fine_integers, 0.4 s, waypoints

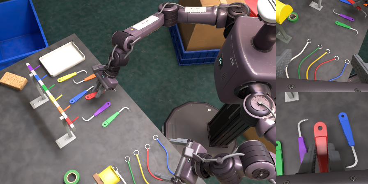R 672 62 83, 47 37 -80, 61 -79 -1, 21. L 389 403 299, 61 -30 -73, -41 -91 4, 110. Camera 528 615 1088, -4 -49 -87, -100 -4 7
67160,6171,8332,-26529,-8931,-8672,2074,38853,40289,29936,27037,-5571,10497,11000

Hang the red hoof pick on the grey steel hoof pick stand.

68151,10407,13151,-22685,-7968,-13791,0,38859,40283,29930,27047,-5576,10509,11000
